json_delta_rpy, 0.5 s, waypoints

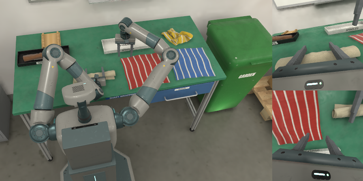R 568 -327 951, 0 0 -100, 26 97 0, 72. L 522 -102 891, 97 -6 -25, -6 -100 1, 99. Base. Camera -653 -50 2195, 58 -18 -80, -23 -97 5

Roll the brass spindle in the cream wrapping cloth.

{"right": {"position": {"x": 0.2, "y": 0.1, "z": -0.1}}, "left": {"position": {"x": -27.0, "y": 1.5, "z": 4.0}, "rotation": {"roll": 0.2, "pitch": -0.1, "yaw": 0.0}}}
